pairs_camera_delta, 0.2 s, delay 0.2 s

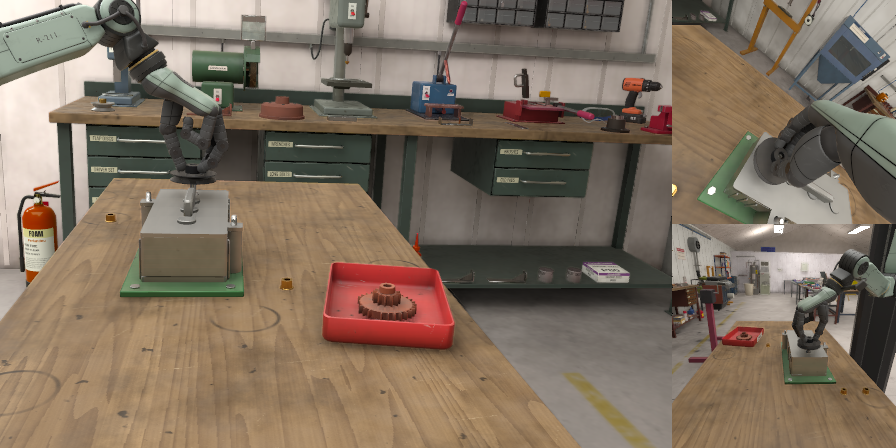R -250 -108 1186, -5 96 26, 99 1 15, 18, tips 20 37 149, 31 75 150, 8 74 150, -13 51 68. Base. Camera 364, 6 -96 -26

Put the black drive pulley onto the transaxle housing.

position x=-2 y=+14 z=+3 grip=-15 thumb thumb_x=+3 thumb_y=+31 thumb_z=-11 index index_x=-3 index_y=-19 index_z=-6 middle middle_x=-1 middle_y=-14 middle_z=-7 ring ring_x=+0 ring_y=-1 ring_z=+1 | base forward=+0 left=+0 turn_left=+0.0
